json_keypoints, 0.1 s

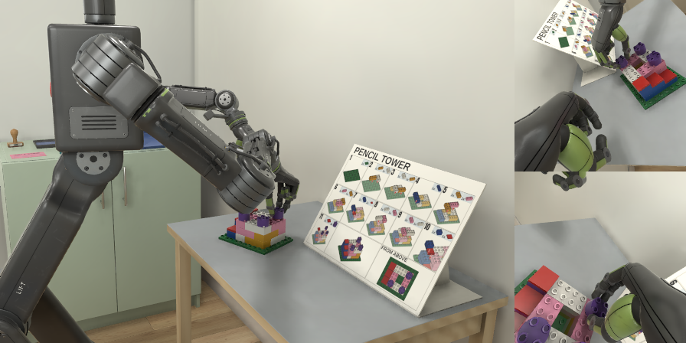R 451 107 91, 2 0 -100, 79 62 1, 23, tips 15 27 124, 24 63 125, 6 66 125, -10 42 56, -22 41 51. L 423 319 145, 1 0 -100, -60 80 -1, 2, tips 18 -35 106, 18 -60 108, 6 -43 74, -10 -40 66, -21 -39 60. Base. Camera 68 -1175 549, 24 94 -26, 97 -24 3
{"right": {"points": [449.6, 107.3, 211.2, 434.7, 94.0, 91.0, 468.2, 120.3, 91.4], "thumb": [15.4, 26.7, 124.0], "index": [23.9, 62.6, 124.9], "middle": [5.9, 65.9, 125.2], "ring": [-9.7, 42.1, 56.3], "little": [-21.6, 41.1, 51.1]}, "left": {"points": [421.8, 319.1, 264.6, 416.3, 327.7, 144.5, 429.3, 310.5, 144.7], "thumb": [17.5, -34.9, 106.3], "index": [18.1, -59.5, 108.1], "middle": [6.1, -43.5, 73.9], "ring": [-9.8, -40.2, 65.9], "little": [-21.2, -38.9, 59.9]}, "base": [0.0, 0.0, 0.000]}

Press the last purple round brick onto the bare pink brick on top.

{"right": {"points": [449.6, 107.7, 210.4, 440.5, 98.9, 90.2, 462.5, 116.3, 90.6], "thumb": [18.4, 59.0, 111.4], "index": [21.5, 47.3, 119.8], "middle": [5.5, 48.7, 117.7], "ring": [-10.1, 41.5, 56.6], "little": [-21.1, 40.6, 51.4]}, "left": {"points": [421.7, 318.9, 264.7, 416.2, 327.7, 144.6, 429.5, 310.1, 144.7], "thumb": [17.5, -34.5, 106.1], "index": [17.8, -59.8, 108.5], "middle": [6.0, -43.6, 74.1], "little": [-21.0, -38.9, 60.0]}}
